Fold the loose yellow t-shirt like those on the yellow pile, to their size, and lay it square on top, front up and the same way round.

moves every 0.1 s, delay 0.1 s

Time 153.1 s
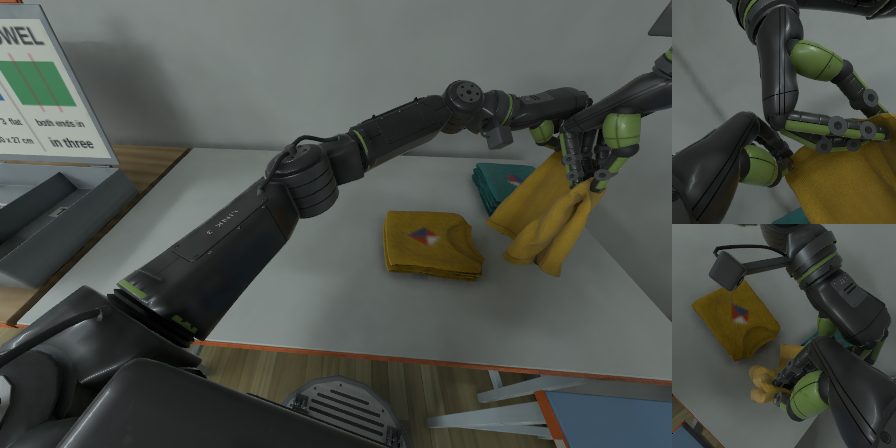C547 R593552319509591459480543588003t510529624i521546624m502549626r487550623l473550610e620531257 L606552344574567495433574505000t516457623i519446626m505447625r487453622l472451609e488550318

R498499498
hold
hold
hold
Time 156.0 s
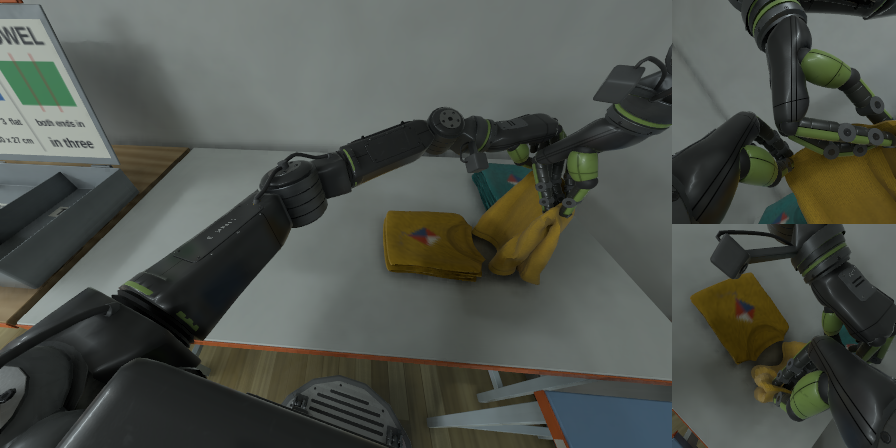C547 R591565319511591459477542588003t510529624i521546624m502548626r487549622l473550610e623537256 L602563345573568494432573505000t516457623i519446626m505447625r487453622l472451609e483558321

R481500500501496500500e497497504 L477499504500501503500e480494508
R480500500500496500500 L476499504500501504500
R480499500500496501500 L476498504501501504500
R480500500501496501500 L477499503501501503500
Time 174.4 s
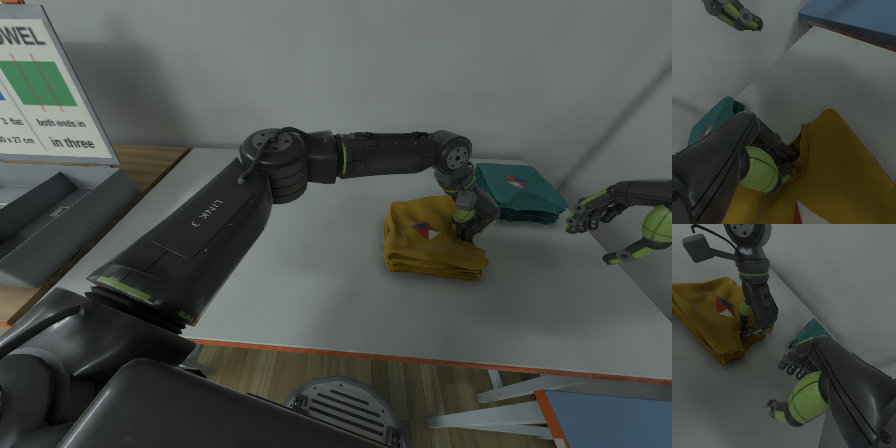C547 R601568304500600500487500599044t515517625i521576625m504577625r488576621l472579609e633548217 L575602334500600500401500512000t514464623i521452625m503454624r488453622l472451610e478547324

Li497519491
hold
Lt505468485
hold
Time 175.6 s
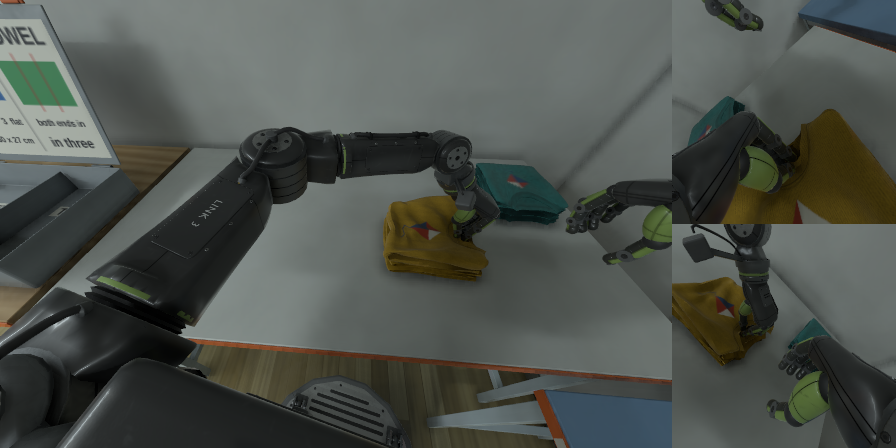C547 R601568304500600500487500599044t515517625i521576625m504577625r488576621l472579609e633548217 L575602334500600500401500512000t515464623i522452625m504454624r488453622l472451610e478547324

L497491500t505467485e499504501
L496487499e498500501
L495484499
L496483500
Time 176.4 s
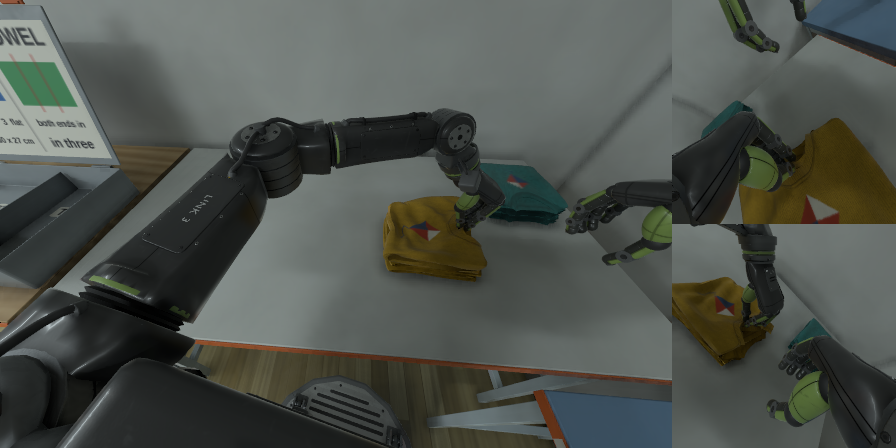C547 R601568304500600500487500599044t515517625i521576625m504577625r488576621l472579609e633548217 L573592335500600500401500512000t515463624i522452625m504454625r488453622l472451610e475545324

L498495499i496519490
hold
hold
hold
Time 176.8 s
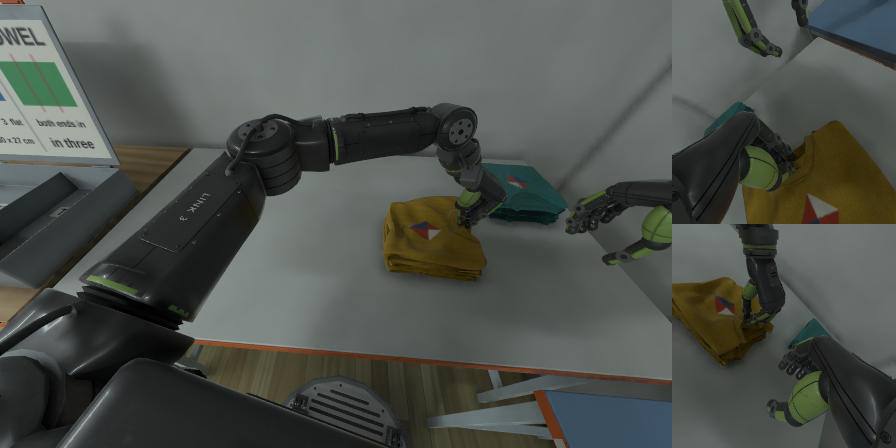C547 R601568304500600500487500599044t515517625i521576625m504577625r488576621l472579609e633548217 L572591335500600500401500512000t515463624i522451625m504454625r488453622l472451610e474544324

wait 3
R498498499 L497494500
R497498500 L495489500500500501500
R496498500 L493484500501500502500
R495497500 L492481500501500503500
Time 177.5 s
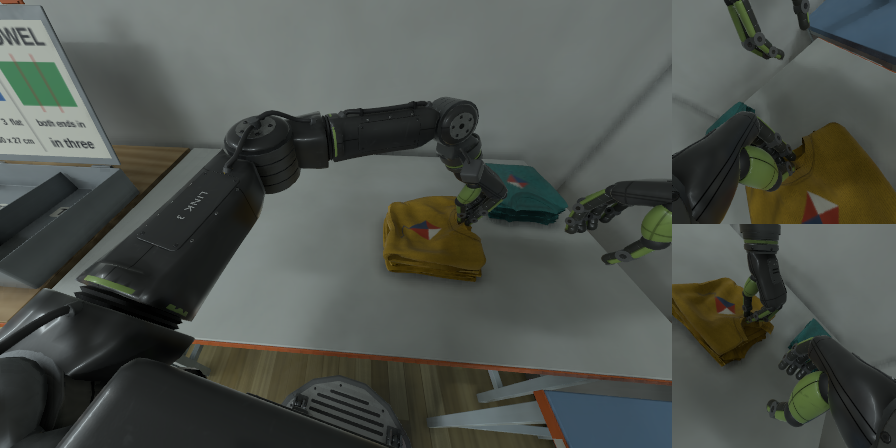C547 R601568304500600500487500599044t515517625i521576625m504577625r488576621l472579609e633548217 L571588335499600500401499512000t515463624i522451625m504454625r488453622l472451610e474543324

R494497500 L490479500500500503500
R494497501 L489479500500500502500
R494498501 L487480501500500502500
R494498500 L486480501500501502500e494485498
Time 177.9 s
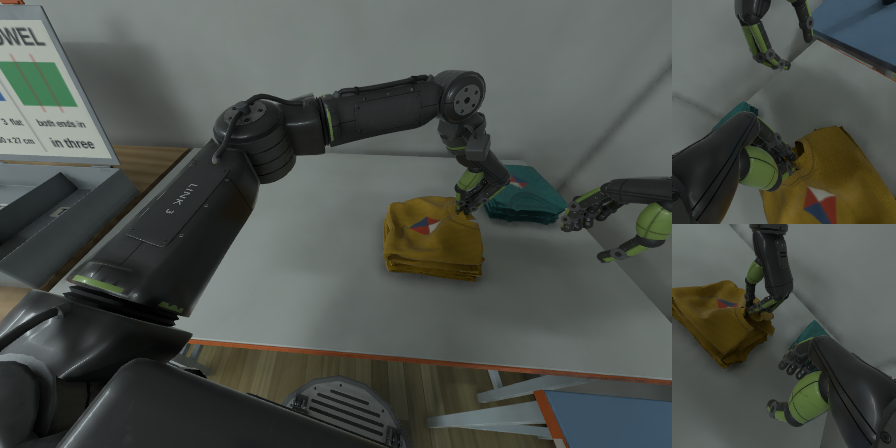C547 R599567305500600500487500599044t515517625i521576625m504577625r488576621l472579609e633548219 L567580335495600500401495512000t515463624i522451625m504454625r488453622l472451610e473538324

R493498500 L486482501e492487499
R493497501 L486484500501500501500e490491500
R492497501 L484485501
R492498501 L483486502500500500500
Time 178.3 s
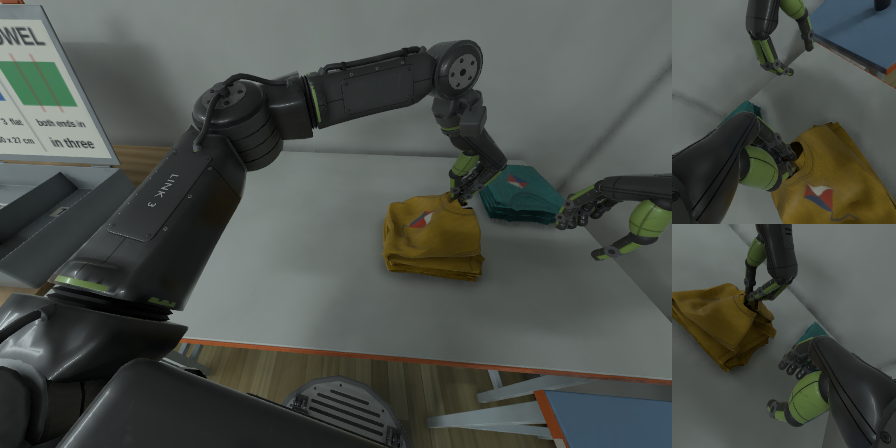C547 R596567305500600500487500599044t515517625i521576625m504577625r488576621l472579609e633548220 L562572336493600501401493512000t515463624i522451625m504454625r488453622l472451610e469533324

R492498501 L481486502
R491498501 L480487501
R490497502 L479487501500500499500
R490497502 L479487502
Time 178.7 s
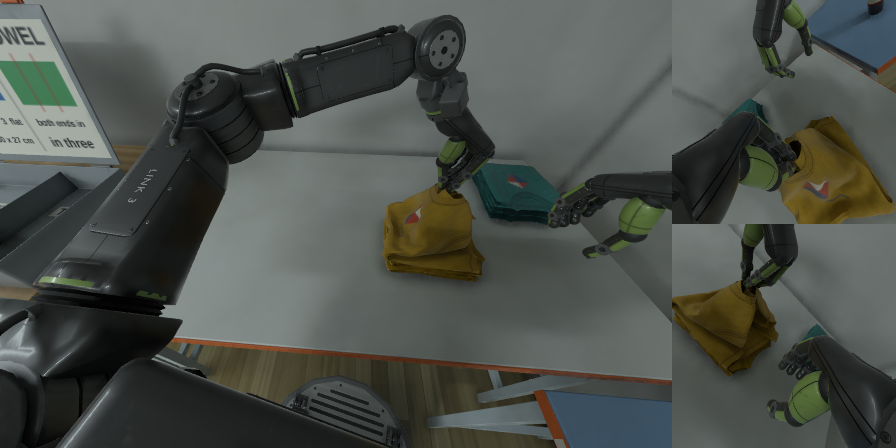C547 R593566306500600500487500599044t515517625i521576625m504577625r488576621l472579609e633547223 L554567337494600501401494512000t515463624i522451625m504454625r488453622l472451610e462531325

R490498502 L478488502499500498500
R490498502 L477489502e479498501
R490498502e499495505 L476491502500500498500e479497501
R490498502 L477491502500500498500e478498500
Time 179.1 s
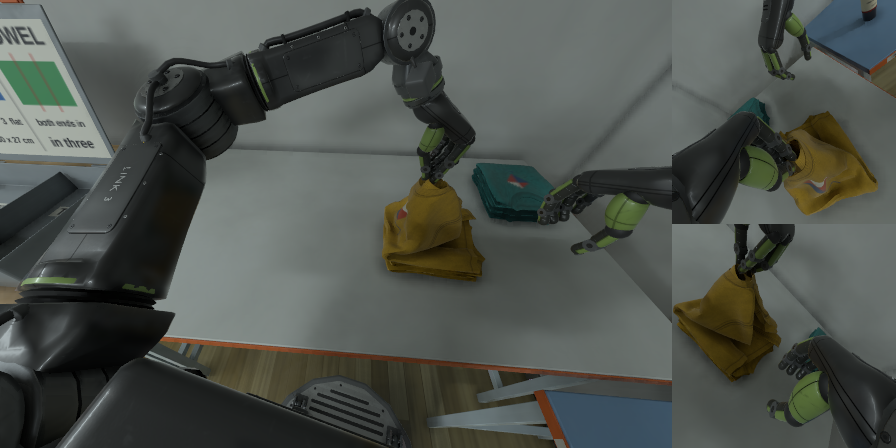C547 R589566307500600500487500599044t515517625i521576625m504577625r488576621l472579609e633546226 L545562339496600500401496512000t515463624i522451625m504454625r488453622l472451610e453530326

R489498502 L477493502
R489498502 L477494502500500498500
R490498502 L477497502500500498500
R489499503 L477498502499500498500
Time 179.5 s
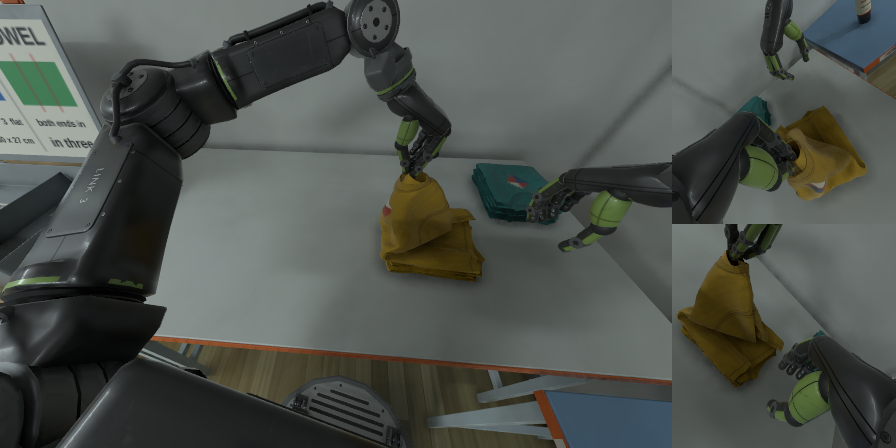C547 R585566308500600500487500599044t515517625i521576625m504577625r488576621l472579609e632545229 L535560340499600500401499512000t515462624i522451625m504454625r488453622l472451610e443530326

R489499503 L477500502499501498500
R489499503 L477502502500501497500
R489499503 L477504502500500497500
R488500503 L476505502499500497500e474508495
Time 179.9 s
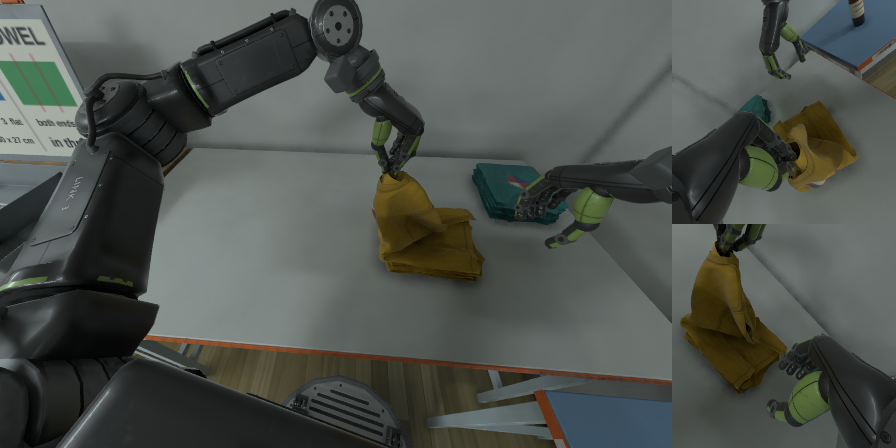C547 R581566310500600500487500599044t515517625i521576625m504577625r488576621l472579609e632544233 L526561341503600500401503512000t515462624i522451625m504454625r488453622l472451610e433533325

R488500503 L476506503499500496500
R488500503 L476507503499500496500
R489500503 L477509502499500496500
R488500503 L478509502500500496500
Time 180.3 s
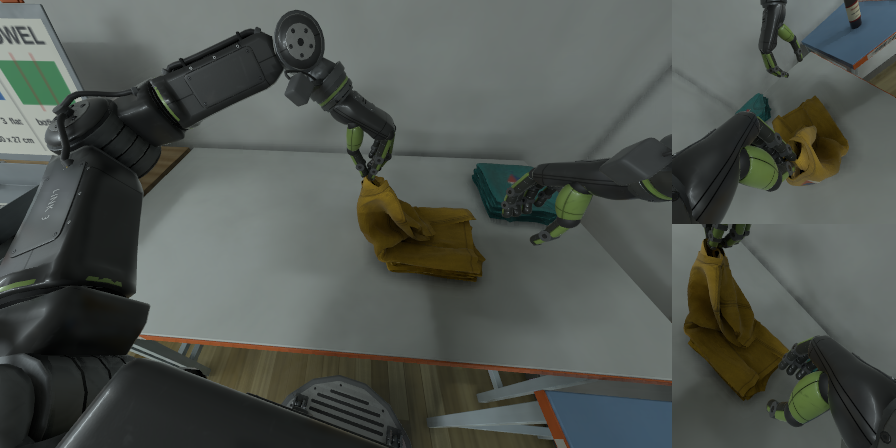C547 R576566312500600500487500599044t515517625i521576625m504577625r488576621l472579609e631543237 L516564342509600499401509512000t515462624i522451625m504454625r488453622l472451610e422538323

R489500504 L479509502500500496500
R489501504 L479510502499500496500
R489501504 L480510502499500496500
R488500503 L482510502500500496500
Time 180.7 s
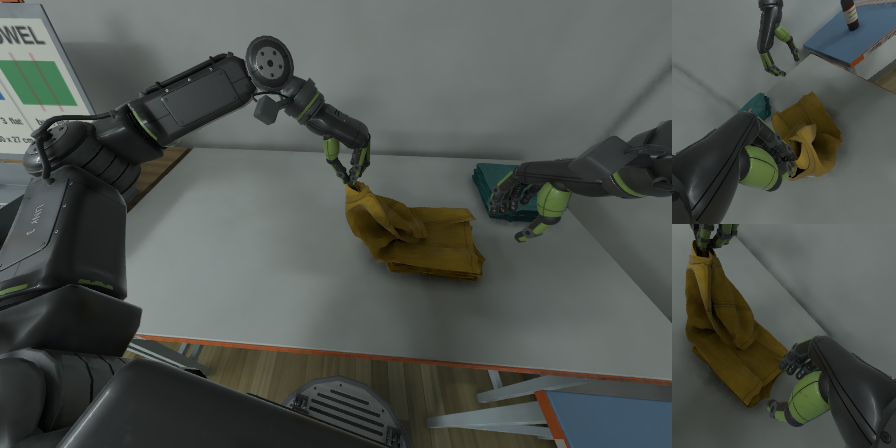C547 R572567314500600500487500599044t515517625i521576625m504577625r488576621l472579609e630542242 L508568344515599498402515512000t515462624i522451625m504454625r488453622l472451610e413544320

R489500503 L483512501500500496500e482508490
R490500504 L484513501499500496500
R490500504 L485514501499500496500
R490500504 L485515501500500496500
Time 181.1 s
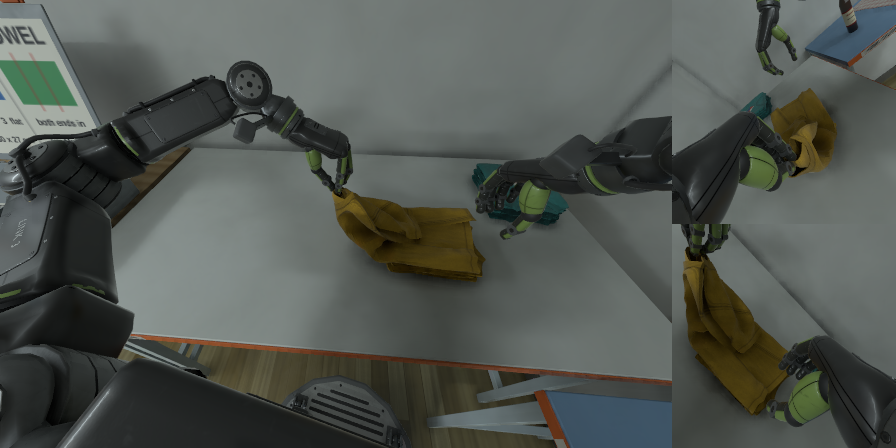C547 R567567316500600500487500599044t515517625i521576625m504577625r488576621l472579609e628541246 L501574345521598497403521511000t515462624i522451625m504454625r488453622l472451610e405548316

R490500504 L485517501500500496500
R490500504 L486518501499500496500
R491500504 L489518501499500496500
R492500504 L490517501500500496500
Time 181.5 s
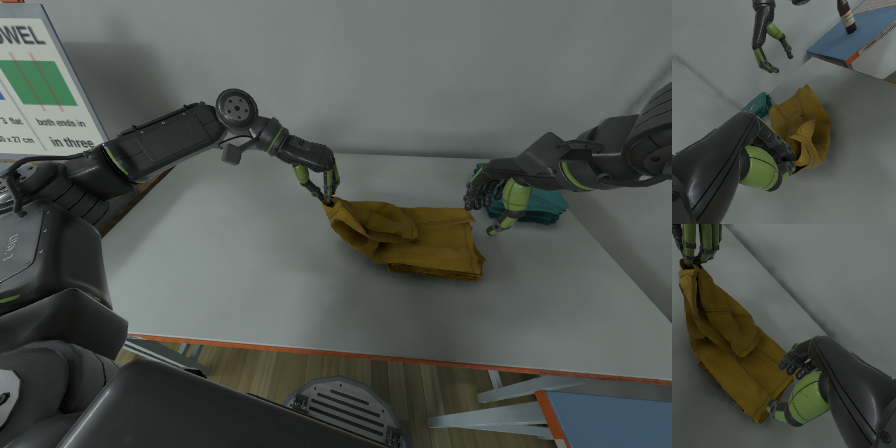C547 R563567318500600500487500599044t515517625i521576625m504577625r488576621l472579609e627541251 L495582345527596496404527511000t515462624i522451625m504454625r488453622l472451610e399554311

R494500503 L492513500500500497500
R496500502 L495509500
R498500500 L498505500500500499500
L499501499
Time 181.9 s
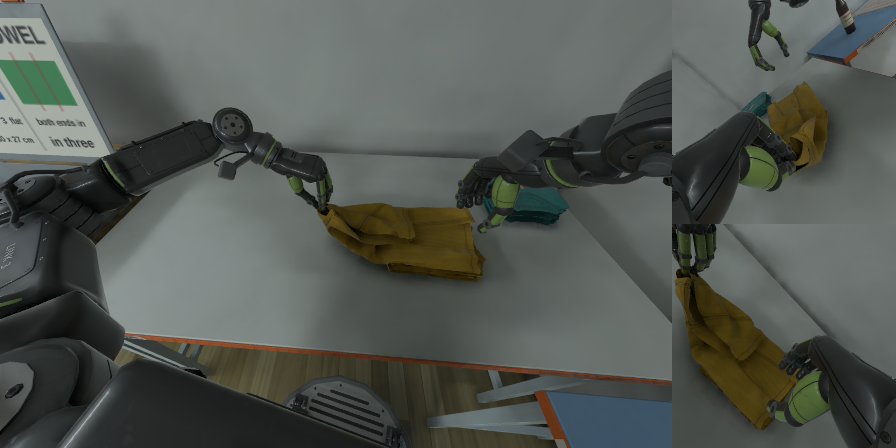C547 R561568319500600500487500599044t515517625i521576625m504577625r488576621l472579609e625540254 L492588346530595496405531511000t515462624i522451625m504454625r488453622l472451610e396558308

hold
hold
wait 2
R501499499 L501499499
L502499499
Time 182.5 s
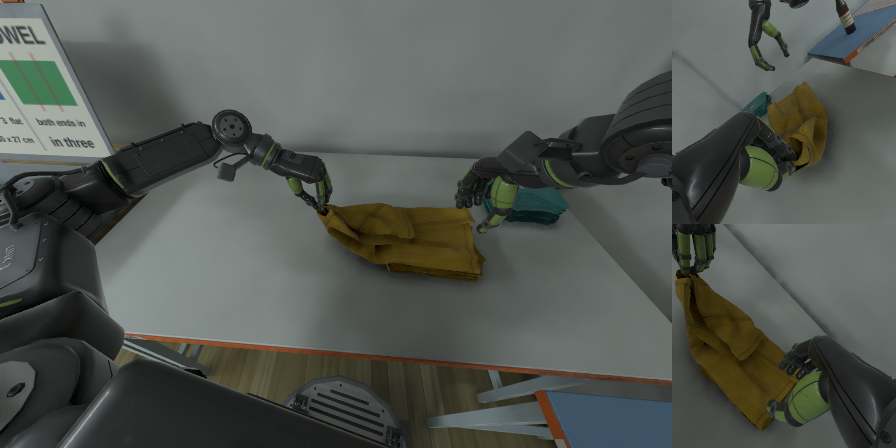C547 R561568319500600500487500599044t515517625i521576625m504577625r488576621l472579609e625540254 L492588346531595496406531511000t515462624i522451625m504454625r488453622l472451610e395558308

R501499499
hold
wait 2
L498502499
L496505500500500499500
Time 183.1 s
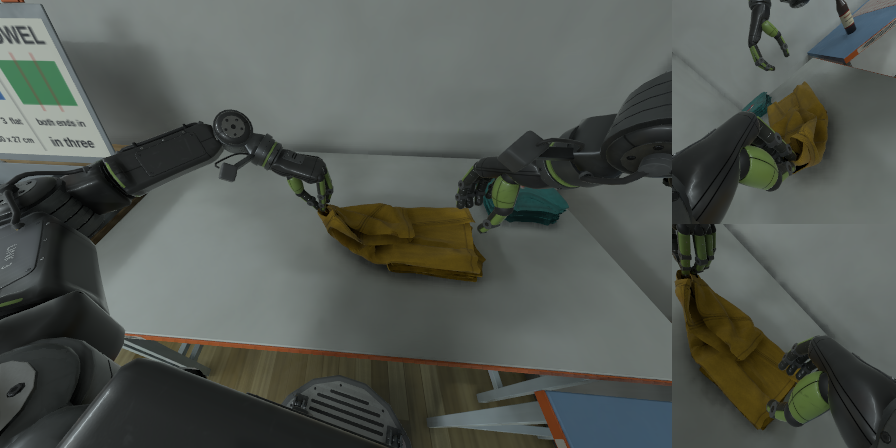C547 R561568319500600500487500599044t515517625i521576625m504577625r488576621l472579609e625540254 L492588346531595496406531511000t515462624i522451625m504454625r488453622l472451610e396558308

L494508500
L493510500500500498500
L493512500
L493514500500500499500
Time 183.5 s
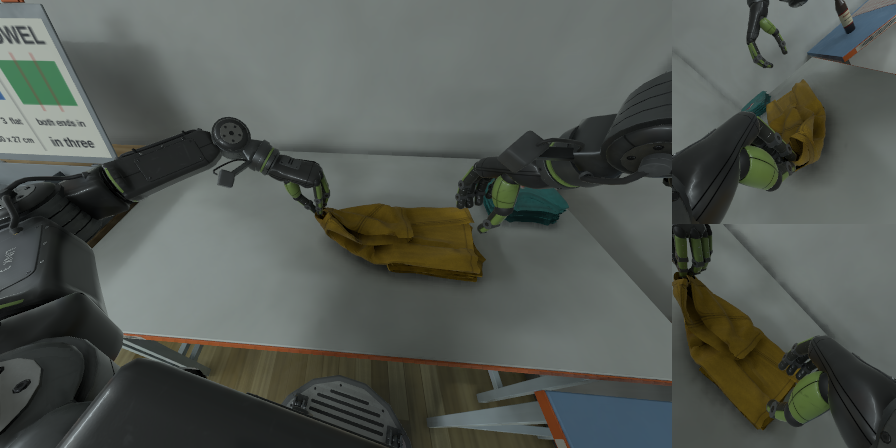C547 R561568319500600500487500599044t515517625i521576625m504577625r488576621l472579609e625540254 L490592346533594496406533511000t515462624i522451625m504454625r488453622l472451610e394560307

L494515500500500499500
L495514500
L496514500e498501498
Re500497499 L496515500
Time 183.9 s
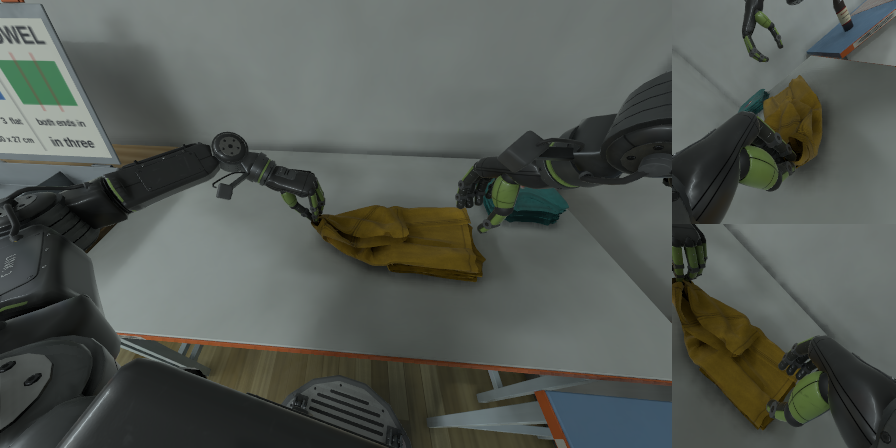C547 R561568319500600500487500599044t515517625i521576625m504577625r488576621l472579609e625540254 L488598346534594496407534511000t515462624i522451625m504454625r488453622l472451610e393562305

L496514500
L497513500
L498511499
L499507499
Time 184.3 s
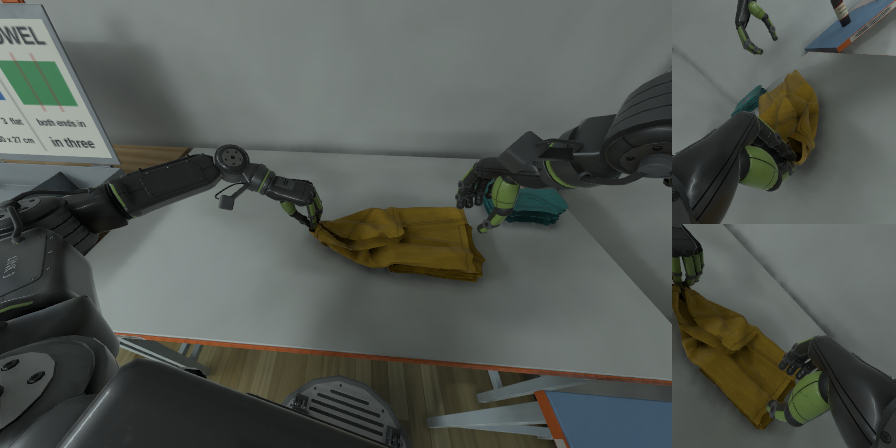C547 R561568319500600500487500599044t515517625i521576625m504577625r488576621l472579609e625540254 L486605347534594496407534511000t515462624i522451625m504454625r488453622l472451610e392563304

hold
L500500499
hold
hold
hold
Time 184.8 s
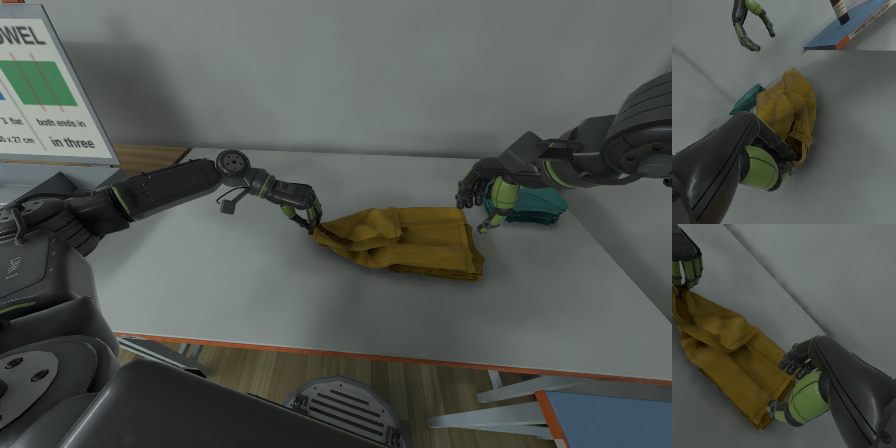C547 R561568319500600500487500599044t515517625i521576625m504577625r488576621l472579609e625540254 L486607347534594496407534511000t515462624i522451625m504454625r488453622l472451610e392564304

L500498499i496520490m501508495
Lt503480492i498510495m500500498r499494501l499495500
L500497499t501500499i499490501m500489501r499485501l498486501
L500497499t500515501i500481501m500478502r499477500l500477500
L500497499t500519501i500478500m501477500r500483499l501480500
Li499482499r501491499
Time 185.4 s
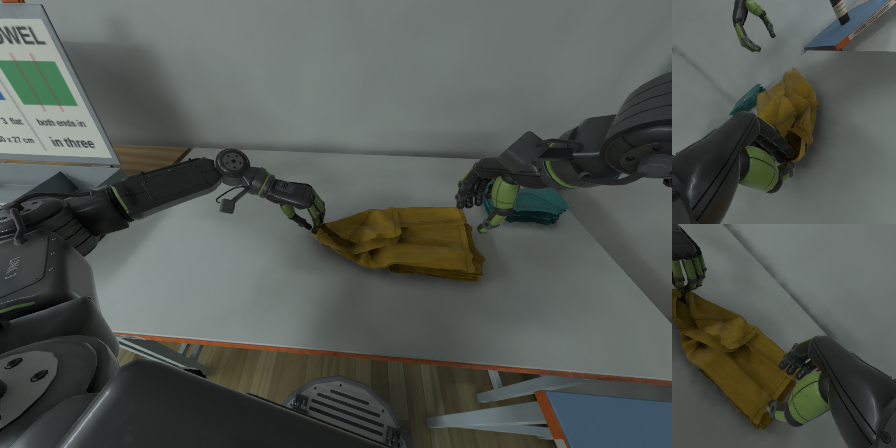C547 R561568319500600500487500599044t515517625i521576625m504577625r488576621l472579609e625540254 L486607347534594496407534511013t515467624i522439626m504439626r487436622l471434610e392564304

L501497499t500507500i499492499r501494499l501494499
Li499498500m500498500
Li500501500
hold
